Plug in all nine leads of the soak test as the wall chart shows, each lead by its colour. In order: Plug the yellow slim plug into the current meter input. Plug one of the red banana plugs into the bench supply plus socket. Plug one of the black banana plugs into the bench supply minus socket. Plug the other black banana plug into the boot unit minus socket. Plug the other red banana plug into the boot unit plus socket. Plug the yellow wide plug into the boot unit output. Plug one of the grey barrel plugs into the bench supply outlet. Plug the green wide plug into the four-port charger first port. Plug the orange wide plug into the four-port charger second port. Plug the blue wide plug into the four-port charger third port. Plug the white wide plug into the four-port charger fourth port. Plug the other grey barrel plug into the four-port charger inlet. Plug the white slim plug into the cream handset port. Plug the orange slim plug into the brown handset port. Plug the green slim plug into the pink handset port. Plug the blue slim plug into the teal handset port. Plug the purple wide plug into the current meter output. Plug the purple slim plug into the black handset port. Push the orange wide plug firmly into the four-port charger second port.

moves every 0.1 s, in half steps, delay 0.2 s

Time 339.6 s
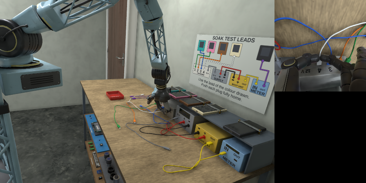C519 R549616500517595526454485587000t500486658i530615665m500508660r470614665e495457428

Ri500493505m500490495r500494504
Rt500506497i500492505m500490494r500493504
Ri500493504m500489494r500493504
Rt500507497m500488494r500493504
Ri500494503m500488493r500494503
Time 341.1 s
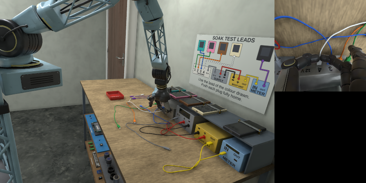C519 R549616500517595526454484587000t500487657i530602672m500509660r470602673e495457428

R498496498t500492501i500513490m500510501r500514489
R492484495t500497500m500505500
R487468487i500503497m500501500
R485458465498504500500
R483460438498508500500
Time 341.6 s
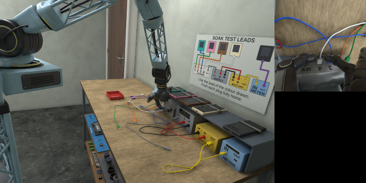C519 R549614500517595526454485587020t500478658i530624658m500521660r470624658e495456428

R485472418498512498500
R484484406498516498500
R484494402498520496500
R484498400498522496500
R484498402496524496500
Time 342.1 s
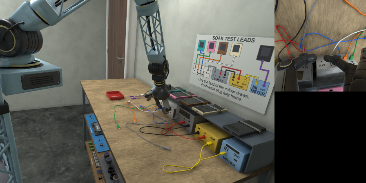C519 R545606481521595523463486592019t500478658i530624657m500520660r470624657e487443422

R486498401494528496500
R486498403494528496500
R484500402494528496500
R486500401494526496500
R486500403494524498500
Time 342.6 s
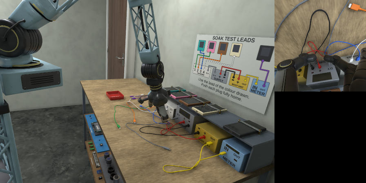C519 R541606452530594513487490599019t500478658i530624657m500520660r470624657e479433432

R486504403494522498500
R486508405494520498500
R487512419494516498500
R489512433496512500500
R492512447498508500500
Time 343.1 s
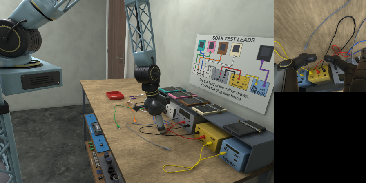C519 R537608427534594504506494600019t500478658i530624657m500520660r470624657e479433435

R495510459498504500500
R496506478498502500500
hold
hold
R500500500
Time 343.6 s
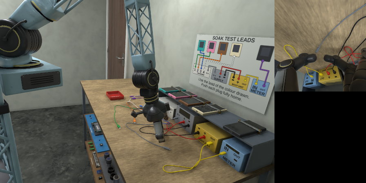C519 R536610418535594502510495599019t500478658i530624657m500520660r470624657e480435432

hold
hold
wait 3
R506510498502508498500
R514522499504516498500
R518532497504522498500
